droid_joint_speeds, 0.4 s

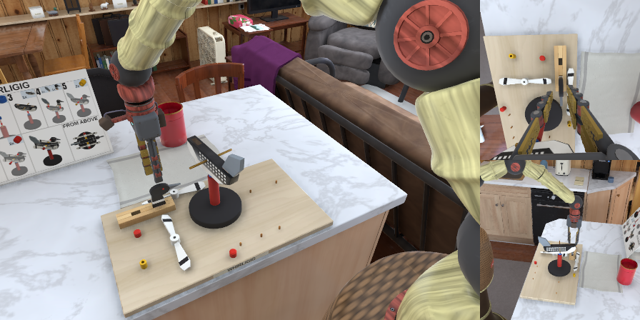R joints -13 37 26 69 0 48 108, 709 155 160, 0 0 -100, 100 -9 0, 32. Torso joints 416. Base. Camera 31 328 692, 67 -43 -60, -55 -84 -2

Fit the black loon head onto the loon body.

[0.00, 0.02, 0.00, -0.02, 0.00, 0.00, 0.04, 0.76, 0.000, 0.000, 0.000, 0.000]
